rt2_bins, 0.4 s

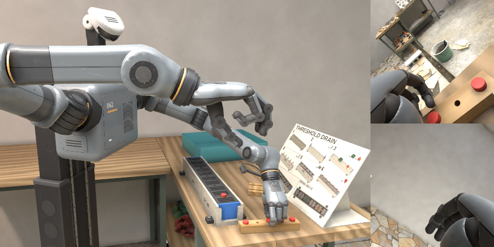R 588 -343 426, 45 22 -87, 79 37 50, 31, tips 17 23 124, 26 71 124, 6 70 124, -13 40 66. L 634 65 28, 2 -3 -100, -39 92 -3, 16, tips 17 -24 107, 26 -68 109, 6 -44 75, -13 -40 66. Base. Camera 645 -904 565, -30 93 -21, 95 31 0

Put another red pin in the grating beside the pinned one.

0 128 128 128 128 128 128 172 128 128 128 128 128 128 128 128 128 128 128 128 128 128 128 128 128 128 232 128 124 128 127 132 128 128 128 128 128 128 128 128 128 128
